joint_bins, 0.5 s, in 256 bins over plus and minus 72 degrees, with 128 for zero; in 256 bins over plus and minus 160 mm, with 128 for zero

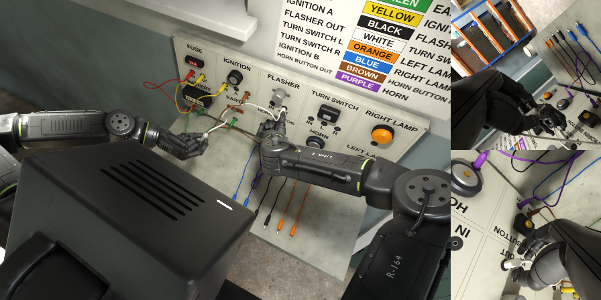R joints 96 17 -118 102 21 -52 -58, 605 36 222, 98 19 6, 0 31 -95, 21, tips 13 22 104, 20 56 105, 6 57 105, -8 34 56, -18 33 50. L joints 58 88 -80 132 147 -18 -171, 427 182 244, 87 -43 -24, 49 84 24, 7, tips 13 -27 105, 21 -46 105, 5 -48 105, -9 -36 47, -18 -35 43. Torso joints 763. Base. Camera 79 -82 868, 47 26 -84, 48 -88 -1

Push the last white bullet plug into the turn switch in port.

128 127 128 126 128 129 128 38 128 131 128 128 124 128 128 123 128 128 128 128 128 128 128 128 128 128 128 128 128 128 0 128 128 128 128 128 128 128 128 128 128 128 128 128 128 128 128 128 128 128
